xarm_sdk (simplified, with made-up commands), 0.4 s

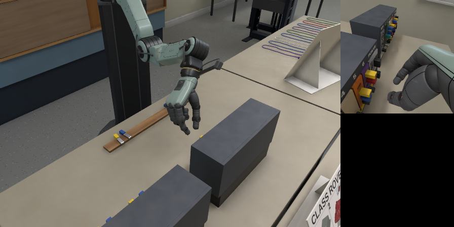R 785 233 159, 35 24 -90, 56 -83 0, 8, tips 20 37 149, 21 76 150, 8 51 86, -13 49 79. Base. Camera 1485 90 754, -79 9 -60, 11 99 0
arm.set_servo_cartesian([784.7, 233.1, 159.2, 179.8, -25.3, 34.4])
arm.set_gripper_position(58)
arm.move_thumb(19.7, 36.6, 148.7)
arm.move_index(21.2, 75.8, 150.5)
arm.move_middle(8.1, 51.3, 85.7)
arm.move_ring(-13.5, 48.6, 78.7)
base.move(0.0, 0.0, 0.0)

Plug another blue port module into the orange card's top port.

arm.set_servo_cartesian([693.1, 216.0, 131.9, 179.8, -25.0, 35.2])
arm.set_gripper_position(60)
arm.move_thumb(19.9, 36.7, 148.7)
arm.move_index(20.6, 76.0, 150.4)
arm.move_middle(8.1, 52.4, 89.7)
arm.move_ring(-13.5, 48.6, 79.7)
base.move(0.1, 0.0, 0.0)
